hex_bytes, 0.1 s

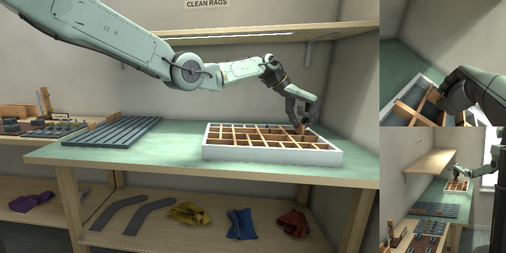R 422 208 727, 12 99 -2, 98 -12 -18, 4, tips 19 44 148, 30 67 150, 8 68 149, -13 45 71. Base. Camera 295, 0 28 96, 100 2 0

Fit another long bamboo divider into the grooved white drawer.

800800800800800800FFF800800800800800800800800800800800800800800800
